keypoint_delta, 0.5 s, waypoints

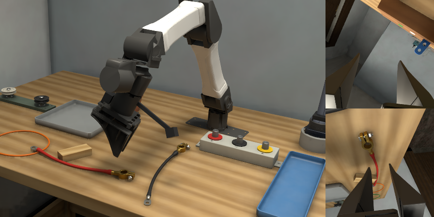R -80 460 902, -43 90 2, -23 -9 -97, 36. L 612 437 733, -71 16 -69, 69 36 -63, 75. Camera 1342, 2 36 93, 100 -5 0

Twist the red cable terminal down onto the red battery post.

R495549504506499515506506505
